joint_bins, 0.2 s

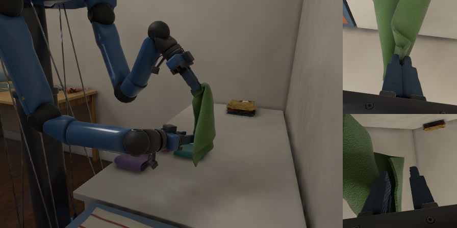R joints -8 12 78 78 -63 -85, 577 53 973, 33 93 -18, -94 33 0, 31. L joints -22 25 120 -17 -108 12, 592 79 1149, 62 6 -78, -3 100 5, 5. Torso joints 736. Base. Camera 866 -692 1287, -41 87 -28, 90 43 2

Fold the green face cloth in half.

121 134 118 130 135 125 81 128 128 128 128 128 128 0 128 128 128 128
